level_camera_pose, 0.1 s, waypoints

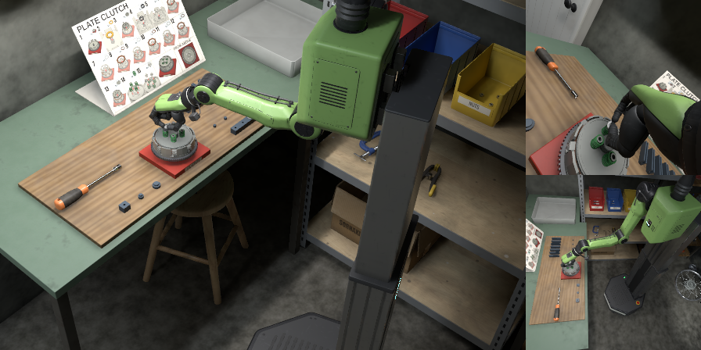R -229 1347 1606, -14 98 11, -93 -17 33, 0, tips 18 35 107, 19 55 108, 6 45 63, -10 42 56. Base. Camera 2317, 3 69 73, 100 -4 0
R443837652486598511407483533000t500500500i500500500m500500500r500500500 B500500500

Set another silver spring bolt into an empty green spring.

R442837652495600506407493536000t501507497i501495497r500500501
